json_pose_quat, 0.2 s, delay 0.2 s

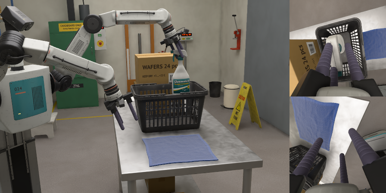R 621 179 185, 25 25 -93, 28 -94 -18, 80. L 586 734 427, 31 30 -90, 70 -71 0, 37. Camera 1529 -861 668, -59 77 -25, 80 60 -3
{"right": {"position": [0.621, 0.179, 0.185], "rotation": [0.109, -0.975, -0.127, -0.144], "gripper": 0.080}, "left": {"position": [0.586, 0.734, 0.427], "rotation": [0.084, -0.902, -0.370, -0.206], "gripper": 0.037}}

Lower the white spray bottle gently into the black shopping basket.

{"right": {"position": [0.621, 0.178, 0.185]}, "left": {"position": [0.598, 0.744, 0.345], "rotation": [0.081, -0.903, -0.371, -0.200], "gripper": 0.000}}
